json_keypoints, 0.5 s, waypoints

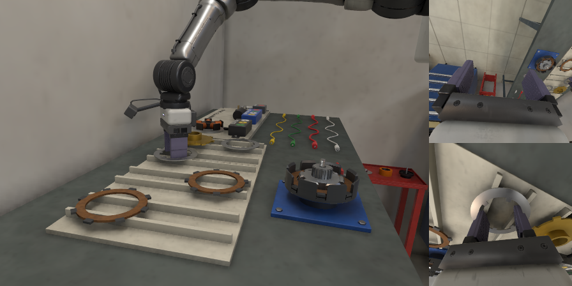R 201 -698 34, 0 0 -100, -79 -61 0, 49. L 446 -51 341, 0 0 -100, 0 -100 0, 94. Base. Camera 851 -408 249, -92 -27 -27, -29 96 2
{"right": {"points": [200.9, -697.6, 153.9, 228.0, -676.8, 33.9, 173.7, -718.9, 34.0]}, "left": {"points": [445.8, -50.7, 461.3, 445.8, -107.7, 341.3, 445.7, 6.3, 341.3]}, "base": [0.0, 0.0, 0.000]}

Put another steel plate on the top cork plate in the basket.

{"right": {"points": [214.1, -672.4, 223.9, 243.3, -649.9, 103.9, 185.2, -696.0, 104.0]}, "left": {"points": [446.1, -50.3, 461.5, 446.2, -107.3, 341.5, 446.0, 6.7, 341.5]}}
